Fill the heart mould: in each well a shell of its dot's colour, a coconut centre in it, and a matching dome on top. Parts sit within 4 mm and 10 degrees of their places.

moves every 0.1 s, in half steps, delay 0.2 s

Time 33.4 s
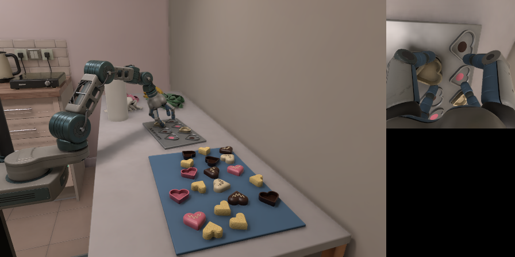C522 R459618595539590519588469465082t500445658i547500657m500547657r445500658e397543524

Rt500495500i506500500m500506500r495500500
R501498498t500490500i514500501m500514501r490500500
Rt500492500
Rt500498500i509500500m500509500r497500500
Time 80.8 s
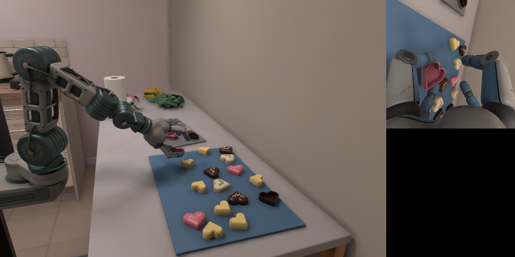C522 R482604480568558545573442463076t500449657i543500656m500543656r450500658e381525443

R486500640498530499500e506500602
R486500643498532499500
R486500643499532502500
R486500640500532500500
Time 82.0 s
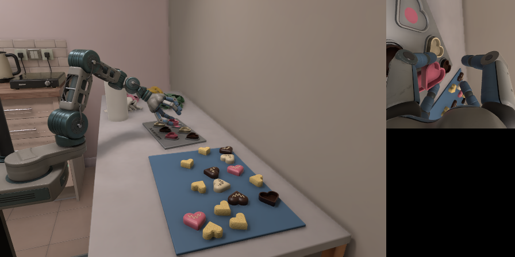C522 R474603565581558494536442427076t500449657i543500656m500543656r450500658e384533524

R494502550501510498500
R498500524501504498500
hold
hold
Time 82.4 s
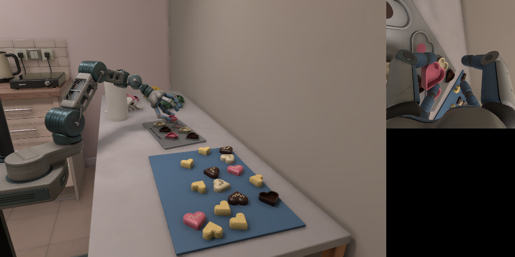C522 R472604582580558484526442423076t500449657i543500656m500543656r450500658e383546544

hold
R511502509
R520504520
R528510529
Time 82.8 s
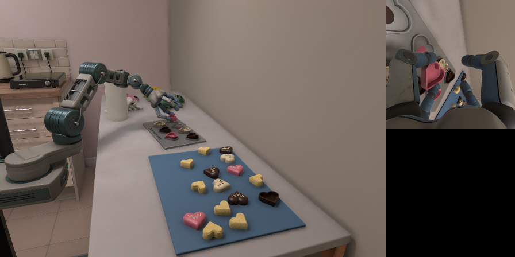C522 R472604582580557484526442423076t500449657i543500656m500543656r450500658e383547545

R530516533
R526528528
R522538521
R514538514
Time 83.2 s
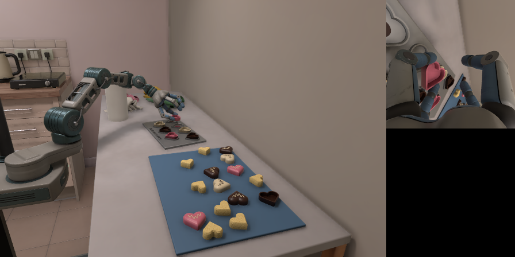C522 R477606587580558483526442423076t500449657i543500656m500543656r450500658e386555550

R506534508
R503526503
R501518498
R500510500
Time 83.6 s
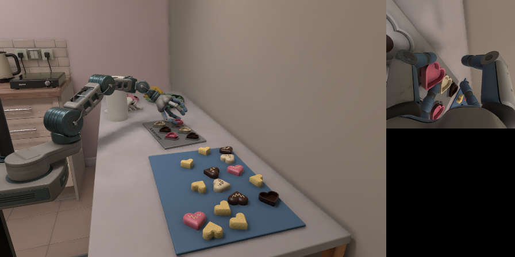C522 R480613591580558484526442423076t500449657i543500656m500543656r450500658e388563554

R499504502502500501500
hold
hold
hold
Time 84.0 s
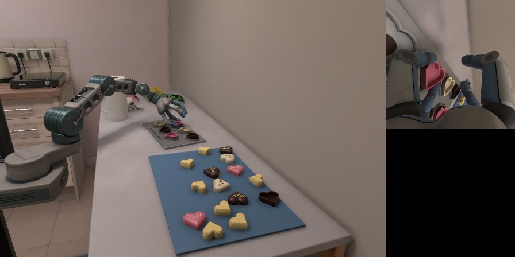C522 R481616591580557484526442423075t500449657i543500656m500543656r450500658e388563554

R501500498t500502500r504500499
R501498498t500501500r501500500
Rt500498500i502500500m500502500r498500500
R501496498t500496500i505500500m500505500r496500500
R501494498t500492500i513500501m500513501r492500500
Rt500492500i512500501m500512501r492500500
Rt500497501r496500500
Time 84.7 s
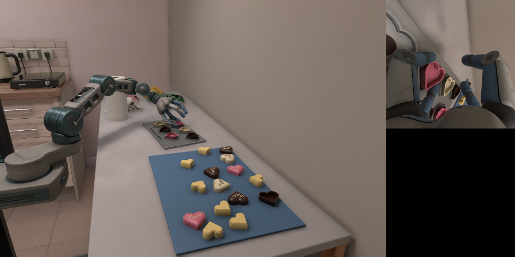C522 R481616591580558484526442423080t500446657i545500656m500545656r447500658e388563554

Rt500501500i505500500m500504500
R500498500m500502500r501500500
hold
Rm500501500
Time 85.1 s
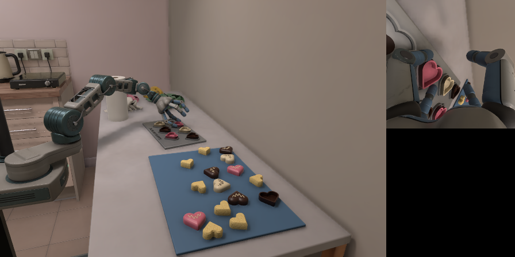C522 R481615591580558484526442423097t500441658i556500657m500556657r441500658e388563554

R501488498
R502466494
R512452473498500499500
R529452438
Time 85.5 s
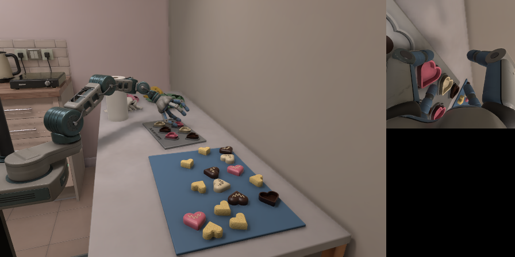C522 R481613590580558484526442423096t500442657i558500657m500557657r442500658e388563553

R546464403t500497500i503500500m500504500r497500500
R556480382501498498500
R558494376i503500500
R558500376
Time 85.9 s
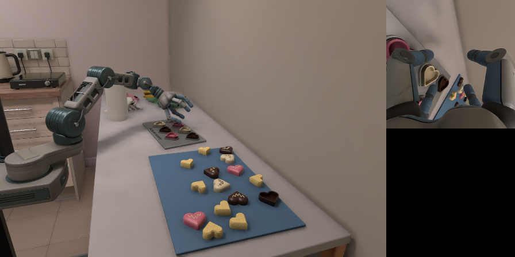C522 R488605576581557484526441423099t500441657i559500657m500559657r441500658e391552544

R558502373498500499500
R558500373
R558500373
R559500374501498498500
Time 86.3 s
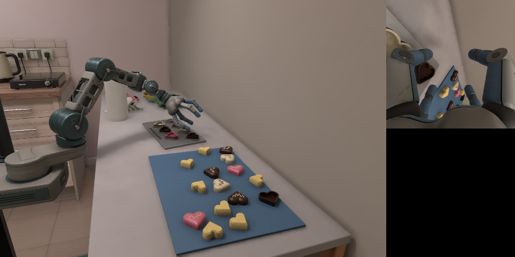C522 R499604553581556484526441423103t500439657i561500657m500561657r439500658e398540525

R558500376500498497500
R556498375
R558498376
R558500376501498498500
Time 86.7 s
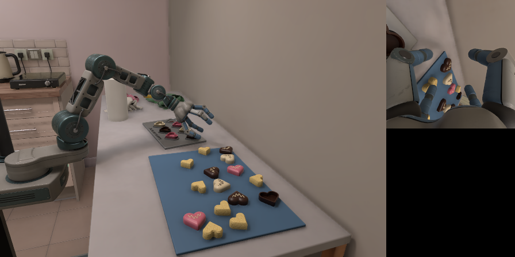C522 R512604524582555485525440424103t500439657i561500657m500561657r439500658e404535509

R558500373500498497500
R556500375
R558498376
R558498376501498498500
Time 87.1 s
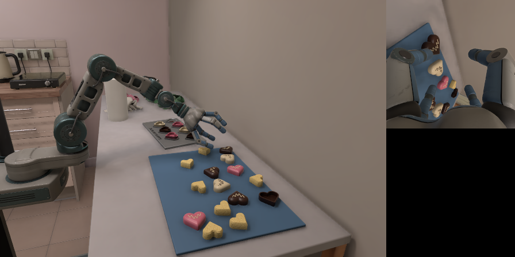C522 R524604498583554485525440424103t500439657i561500657m500561657r439500658e410534493

R559498374500498497500
R558500373500498497500
R558500376
R558498376500498497500
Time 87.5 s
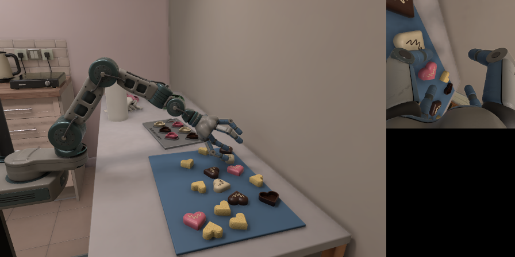C522 R536604472584553485525439424103t500439657i561500657m500561657r439500658e417536478

R558498376500498497500
R558500376
R554502381500498497500
R549506390
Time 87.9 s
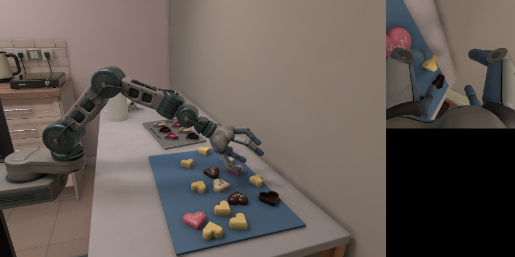C522 R548604446584552486525439425103t500439657i561500657m500561657r439500658e426542462

R540514413
R528524442
R515522473
R506512492
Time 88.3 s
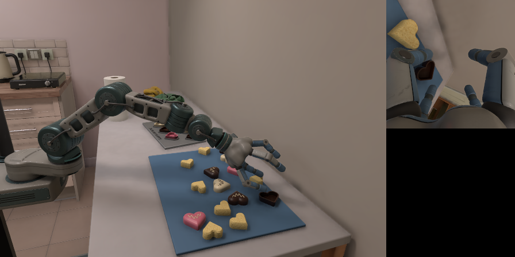C522 R557605426585551486525439425103t500439657i561500657m500561657r439500658e433553448

R501502498501500498500
R500500500
hold
R502500501
